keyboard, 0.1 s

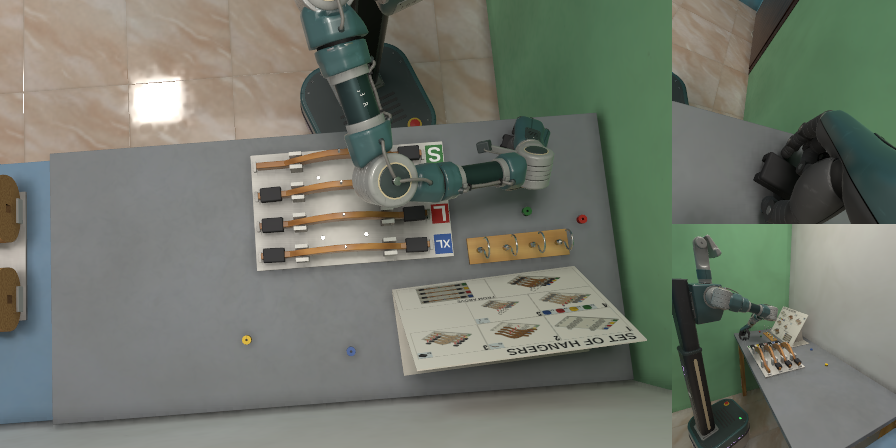R 403 1322 367, 0 100 0, 31 0 95, 29, tips 15 16 124, 15 77 125, 7 43 74, -10 40 66, -22 39 60. Base. Camera 2119, 0 99 13, 100 1 0

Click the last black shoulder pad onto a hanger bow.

> x1 thumb 0 1 0
